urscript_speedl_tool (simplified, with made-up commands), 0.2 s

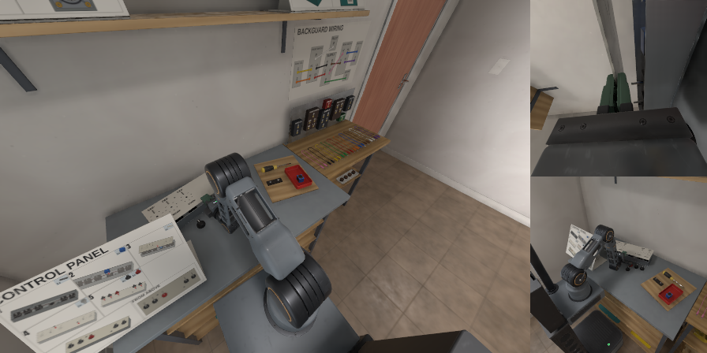R -278 657 513, -74 -1 67, -1 100 1, 3. Base. Camera 750, 0 71 71, 100 0 0

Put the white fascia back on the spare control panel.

speedl(in_tool([-0.010, 0.028, 0.007, 0.01, -0.02, -0.01]), a=5)
rq_move(255)
set_base([0.000, 0.000, 0.00])
